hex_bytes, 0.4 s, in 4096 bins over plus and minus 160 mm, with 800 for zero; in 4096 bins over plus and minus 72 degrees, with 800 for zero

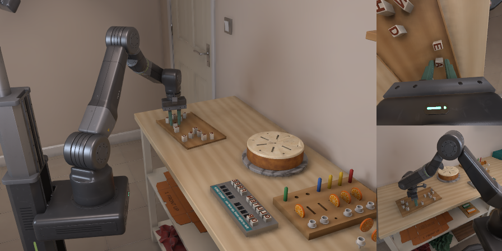R -93 762 1685, 0 100 0, -98 0 -20, 27. Base. Camera 802, -2 42 91, 100 4 0

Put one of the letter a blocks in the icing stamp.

7FF7FE815800800800E3A800800800
